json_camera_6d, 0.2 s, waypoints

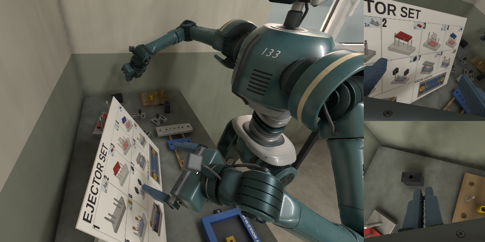R -280 -224 978, -52 35 78, 68 -38 62, 5. L -39 103 419, -75 -5 66, 51 -68 53, 110. Base. Camera 1424, 7 -81 -58
{"right": {"position": [-0.280, -0.224, 0.978], "rotation": [-0.520, -0.853, 0.040, 0.680, -0.384, 0.625], "gripper": 0.005}, "left": {"position": [-0.039, 0.103, 0.419], "rotation": [-0.421, -0.734, -0.533, 0.509, -0.678, 0.531], "gripper": 0.110}, "base": [0.000, 0.000, 0.000]}

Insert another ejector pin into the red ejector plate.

{"right": {"position": [-0.312, -0.201, 0.907], "rotation": [-0.693, -0.689, -0.213, 0.291, -0.537, 0.791], "gripper": 0.000}, "left": {"position": [-0.039, 0.103, 0.419], "rotation": [-0.421, -0.734, -0.533, 0.509, -0.678, 0.531], "gripper": 0.110}, "base": [0.000, 0.000, 0.000]}
